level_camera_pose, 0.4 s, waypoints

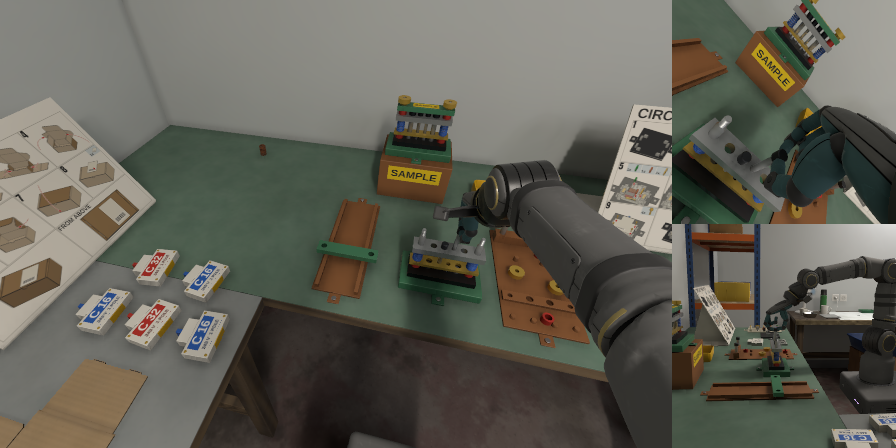R 228 410 409, 0 100 4, 24 -4 97, 3, tips 15 27 90, 15 48 92, 5 37 53. Base. Camera 1346, 0 69 73, 100 0 0
R557602352500600504524496597003t500500500i500500500m500500500 B500500500

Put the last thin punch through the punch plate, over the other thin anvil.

R557611352500600504524496597000t501505498i501495498
